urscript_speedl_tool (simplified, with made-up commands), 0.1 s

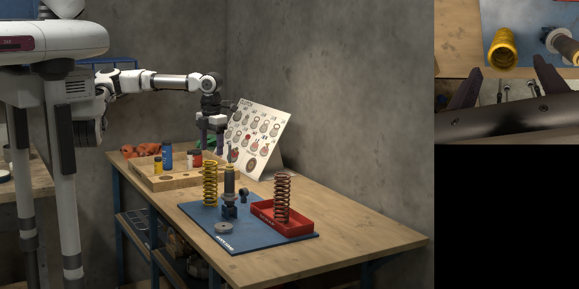R -18 460 1664, 1 100 1, 64 0 -77, 73. Camera 675, 0 26 97, 100 0 0

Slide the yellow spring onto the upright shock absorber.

speedl(in_tool([-0.001, -0.006, 0.014, 0.00, 0.00, 0.00]), a=5)
rq_move(87)
